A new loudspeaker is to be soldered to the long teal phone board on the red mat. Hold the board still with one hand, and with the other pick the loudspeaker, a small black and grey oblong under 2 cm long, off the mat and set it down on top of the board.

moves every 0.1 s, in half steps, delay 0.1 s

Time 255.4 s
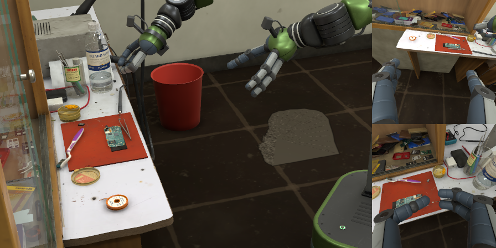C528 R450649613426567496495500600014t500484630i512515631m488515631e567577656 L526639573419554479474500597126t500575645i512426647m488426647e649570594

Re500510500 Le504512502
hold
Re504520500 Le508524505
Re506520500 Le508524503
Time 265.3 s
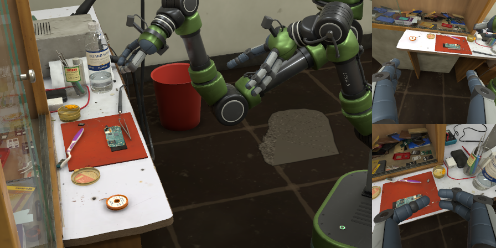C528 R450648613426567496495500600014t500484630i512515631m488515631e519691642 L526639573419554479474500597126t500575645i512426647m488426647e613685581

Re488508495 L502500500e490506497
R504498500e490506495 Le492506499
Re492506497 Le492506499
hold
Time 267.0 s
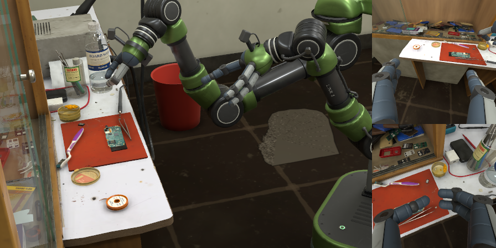C528 R440657610435576505506499600014t500484630i512515631m488515631e517690638 L509646570417541462463510592126t500575645i512426647m488426647e610691587

R437558478502526472500 L385556482466476526500
R447552480502528472500 L391558483468478524500
R457550483502528472500 L393560481472480522500
R463546487502526474500 L395568483477484518500
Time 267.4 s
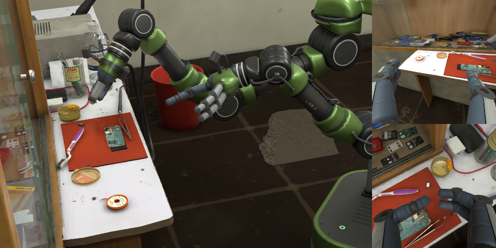C528 R429667606450586515521496598014t500484630i512515631m488515631e515683635 L490655566419522445449520583126t500575645i512426647m488426647e610694594

R469544490502524474500 L397572481483486515500
R473540490501522478500 L405574484485490511500
R478534493501520480500 L417566486489492509500
R484524493501514486500 L439554490491494507500
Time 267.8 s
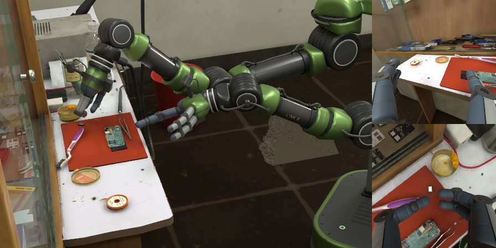C528 R424675604466592522534490594014t500484630i512515631m488515631e514674634 L472667563423510437441524577126t500575645i512426647m488426647e607688597

R490516497499510490500 L458538493494496506500
L480522497
R500502500 L494508498498498502500
hold
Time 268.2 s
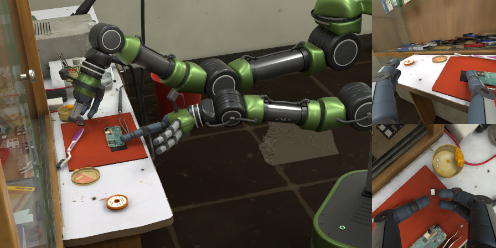C528 R422678604474594523538488592014t500484630i512515631m488515631e514668633 L465673562424505435438525574126t500575645i512426647m488426647e604675597

R502498500500500500500
hold
hold
hold
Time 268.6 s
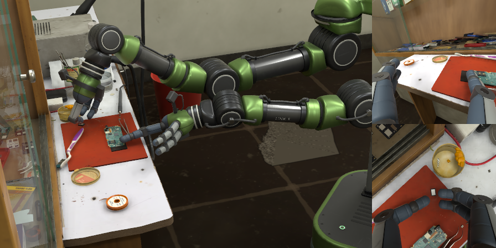C528 R422679604474594523539488592014t500484630i512515631m488515631e514667633 L465674562424505435438525574126t500575645i512426647m488426647e604673597

hold
R504496500
L508496503
hold
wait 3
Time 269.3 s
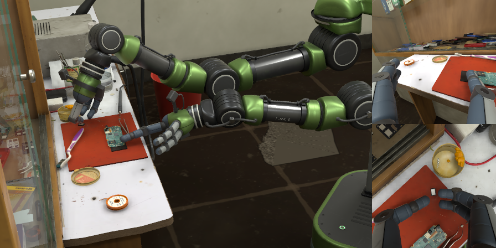C528 R422678603474594523538488592014t500484630i512515631m488515631e514667633 L465674562424505435438525574126t500575645i512426647m488426647e604674597

hold
L504506502
L504512504
L502516504
L504516504
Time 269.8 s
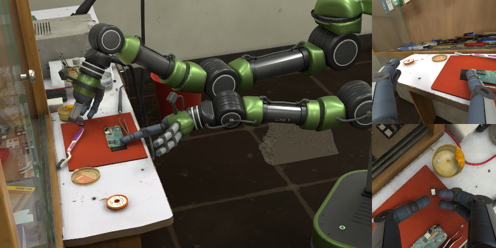C528 R422678603474594523538488592014t500484630i512515631m488515631e514667633 L465675562424505435438525574126t500575645i512426647m488426647e604673597

L504516502
L506518502
hold
L506516500
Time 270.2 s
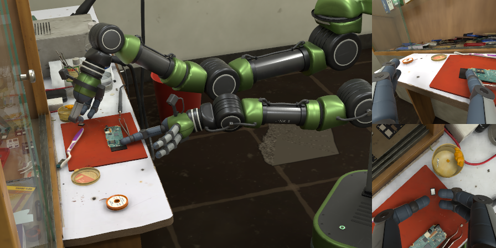C528 R422678604474594523539488592014t500484630i512515631m488515631e514667633 L464676562424504435437524574126t500574646i512426647m488426647e604673597

Lt500502499
hold
Lt500503499
hold
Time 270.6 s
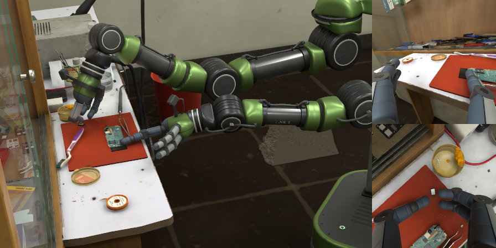C528 R422678604474594523539488592014t500484630i512515631m488515631e514667633 L465676562424504435437523574126t500574646i512426647m488426647e604673597

R500500502 Lt500503499
R496502502 L504514500t500503498
R494504504
R492506505 L504512500t500504498
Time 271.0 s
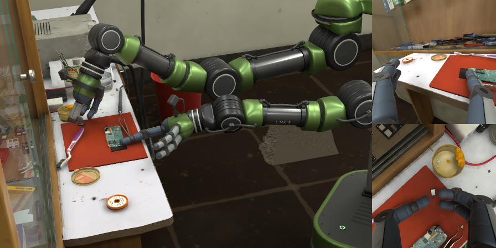C528 R421679604474594523538488592014t500484630i512515631m488515631e513667633 L464676562424504435437523574126t500574646i512426647m488426647e604673597

R492506505
R492506505
R494506506
R494508506
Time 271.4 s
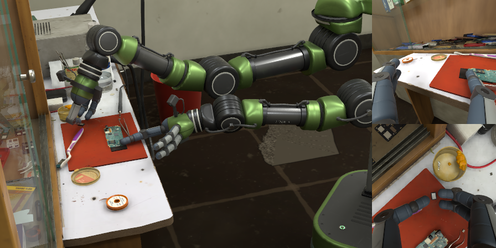C528 R420680604474594523538488592014t500484630i512515631m488515631e513666634 L464676562424504435437523574126t500574646i512426647m488426647e604673597

R494510504 L506510500t500504498
R496510504
R498510502
R502510502 Lt500504499
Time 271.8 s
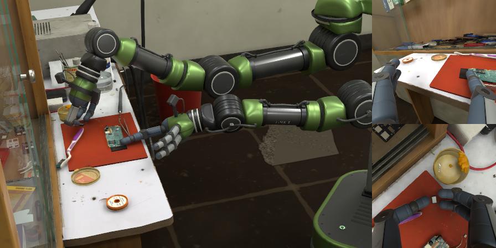C528 R419682605474594523539488592014t500484630i512515631m488515631e513666635 L465676562424504435437523574126t500575645i512426647m488426647e604673597

R502510500 Lt500504499
R502512500
R502498500 L504512502
hold
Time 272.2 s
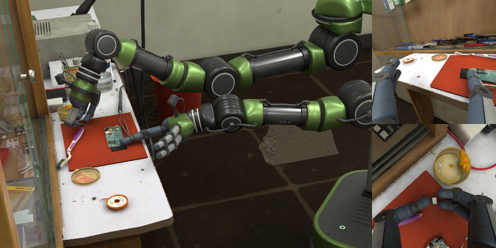C528 R419682605473594523539489592014t500485629i512515631m488516631e513667635 L465676562424504435437523574126t500576646i512426647m488426647e604673597

Rt500498501
hold
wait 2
Rt500503501i500496500m500495500 Lt500503498
Rt500505500i500495500
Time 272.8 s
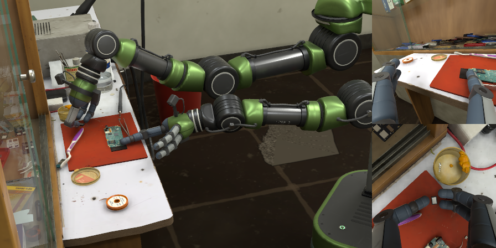C528 R419682605474594523538488592014t500484629i512515631m488515631e513666635 L465676562424504435437523574126t500575646i512426647m488426647e604673597

Ri500495500m500495500
Rt500505500i500495500m500495500
Rt500505500i500495500m500495500
Rt500505500i500495500m500495500
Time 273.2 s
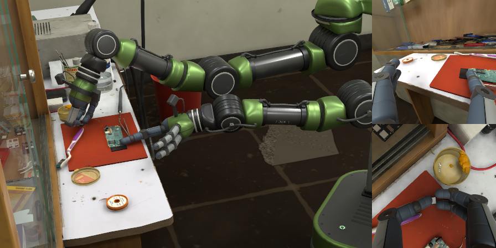C528 R419682605474594523539488592002t500490630i512509631m488509631e513666635 L465676562424504435437523574126t500575645i512426647m488426647e604673597

Rt500501500i500499500m500499500 L504510502
Rt500502498i500499499m500498498
Rt500503496i500499498m500497497
Rt500503497
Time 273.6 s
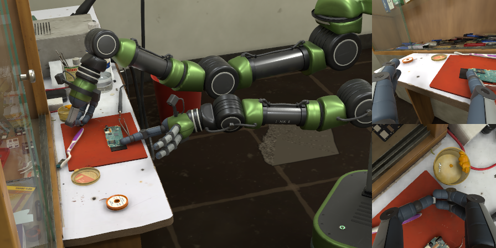C528 R419682605474594523538488592000t500490630i512507630m488509631e513666635 L464676562424504435437523574126t500575645i512426647m488426647e604673597

Rt500504498i500498499m500495498
hold
hold
R502488502
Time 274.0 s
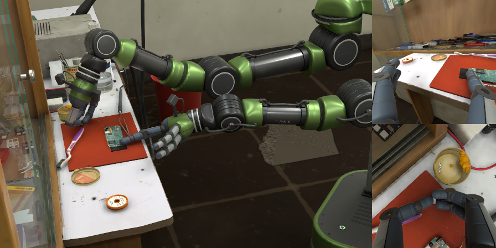C528 R419682605474594523538488592000t500491630i512505629m488509631e513666635 L464676562424504435437523574126t500575645i512426647m488426647e604673597

R504478498
R517466489
R534464472
R557472454502498500500 L506510500t500504498
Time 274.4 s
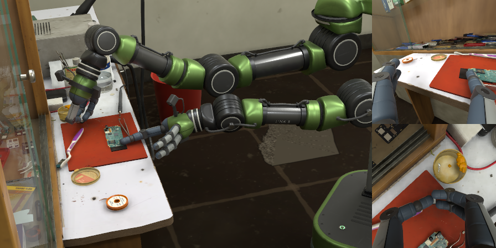C528 R420679604474594523538488592000t500491630i512505629m488510631e513664634 L464676562424504435437523574126t500575645i512426647m488426647e604673597

R574484439502496500500
R585496428502494500500
R587500428500494500500 Lt500504499
R581506433
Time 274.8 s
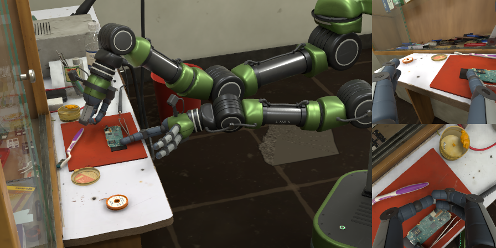C528 R433676592472593523536488592000t500491630i512505629m488510631e517673626 L465676562424504435437523574126t500576645i512426647m488426647e604673597

R570512445500496498500
R547520463
R525526480
R511522493
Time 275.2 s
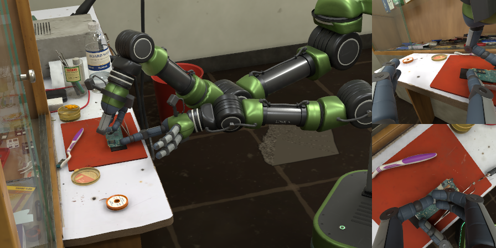C528 R442679585472593523534488593000t500491630i512505629m488510631e521679622 L465676562424504435437523574126t500576646i512426647m488426647e604673597

R504516498 Lt500503498
R502508500
hold
hold
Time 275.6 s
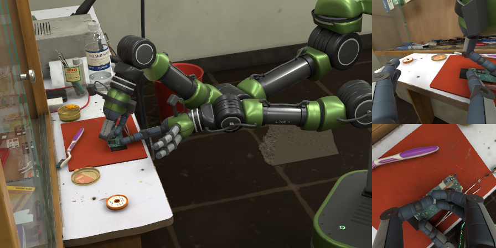C528 R442681585473594523534487593000t500491630i512505629m488510631e522682621 L465676562424504435437523574126t500575645i512426647m488426647e604673597

R500502500t500503498m500496498
Rt500501499m500499499 Lt500503499
Rt500499500i500501500m500501500
R502500502t500497500i500503500m500502500
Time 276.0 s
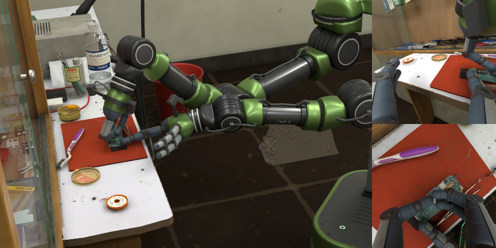C528 R442681585473594523534487593000t500491629i512505629m488510631e522682621 L465676562425504435437523574126t500576645i512426647m488426647e604673597

Rt500496500i500504500m500504500
Rt500495500i500505500m500505501 Lt500502499
Rt500488500i500513501m500513500
Rt500487500m500513500
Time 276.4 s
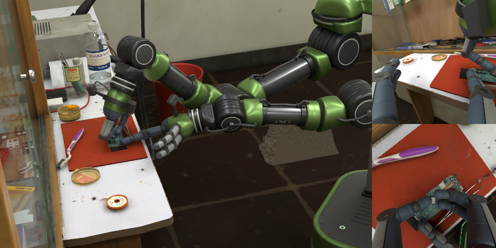C528 R442681585473594523534487593010t500485629i512511629m488515631e522682621 L465676562424504435437523574126t500575646i512426647m488426647e604673597

Rt500488500m500512500
R500500500t500491501i500505501m500503500
Rm500498500
Rm500496500
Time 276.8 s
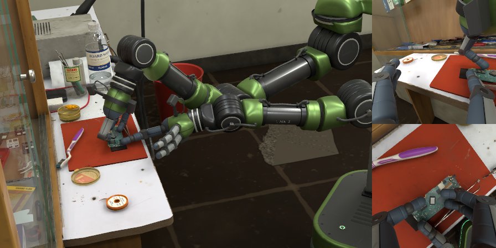C528 R442681585473594522534488593029t500476628i512520630m488524631e521682622 L465676562424504435437523574126t500575646i512426647m488426647e604673597

R502498498t500496502 Lt500503498
R502488498t500497502m500498500
R502476502500500502500 L504508502
R507460515500496506500t500500502 L504498500
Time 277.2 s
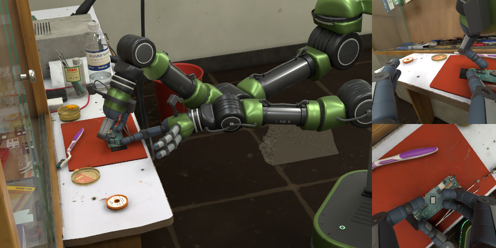C528 R442680585473594523534488593030t500473630i512520631m488521630e521681621 L465676562425504435437523574126t500575645i512426647m488426647e604673597

R516448531497492512500t500504500 L508486501
R525442550495486518500t500505499 L518464501
R534440564494482524500t500504499 L534442504t500502500
R539436573494478528500 L554426506t500499501
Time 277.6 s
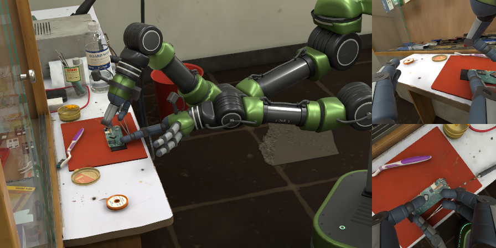C528 R444673590465592519530492595026t500477630i512520631m488521630e521682623 L465674562424505435438525574126t500577644i512426647m488426647e604675597

R541438573494478528500 L568422507t500498501
R536446565494480524500 L568432507t500497501
R529458552497486520500 L558444506
R518474533499490512500 L538466505
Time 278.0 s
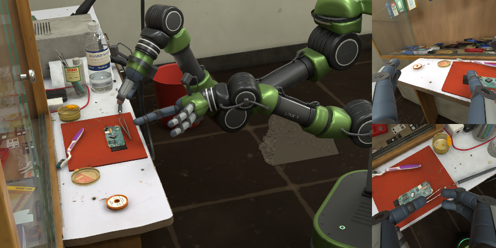C528 R451662602448585510518500598025t500478629i512520631m488521630e520690630 L476661563424505435438525574126t500575645i512426647m488426647e607689597

R511486517500496506500
hold
hold
L502498500
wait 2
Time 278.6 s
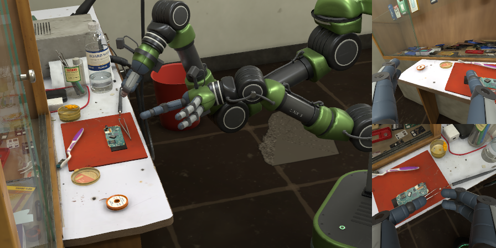C528 R452661604446584509516500599025t500478629i512520631m488521630e520691632 L478659563424505435438525574126t500575645i512426647m488426647e608691598

hold
L500498500
hold
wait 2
L502496500
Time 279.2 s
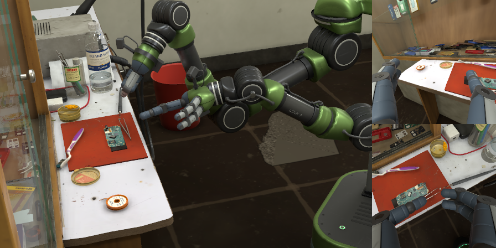C528 R451661604446584509516500599025t500478629i512520631m488521630e520691632 L478659563424505435438525574126t500575645i512426647m488426647e608690598

hold
hold
hold
hold
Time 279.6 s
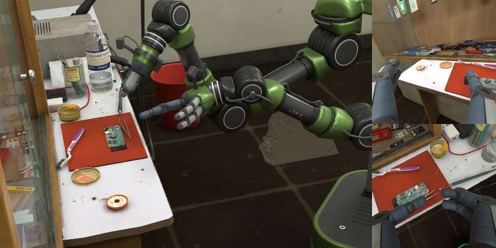C528 R451661604446584509516500599025t500478629i512520631m488521630e520691632 L478659563424505435438525574126t500575645i512426647m488426647e608690598

hold
hold
hold
hold
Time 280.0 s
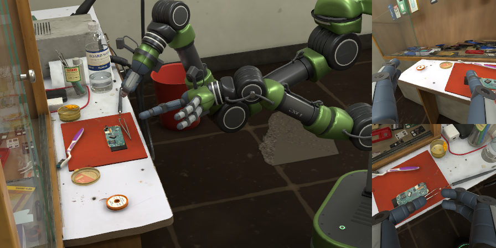C528 R452661604446584509516500599025t500478629i512520631m488521630e520691632 L478659563424505435438525574126t500575645i512426647m488426647e608690598

done
